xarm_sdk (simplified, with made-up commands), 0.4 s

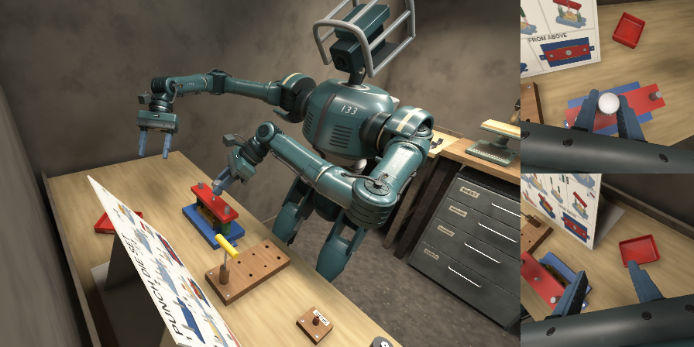R 580 -256 212, 41 48 -78, 76 -65 0, 58. L 477 -70 166, 56 -30 -77, -47 -88 0, 26. Base. Camera 832 463 594, -60 -62 -50, -76 64 11
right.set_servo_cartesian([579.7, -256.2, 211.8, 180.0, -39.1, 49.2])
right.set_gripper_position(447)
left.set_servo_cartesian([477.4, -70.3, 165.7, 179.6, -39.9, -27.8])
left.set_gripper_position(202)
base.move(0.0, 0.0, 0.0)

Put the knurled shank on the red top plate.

right.set_servo_cartesian([579.5, -256.0, 211.9, 180.0, -39.1, 49.2])
left.set_servo_cartesian([469.4, -102.0, 139.5, 179.4, -40.2, -29.6])
left.set_gripper_position(2)
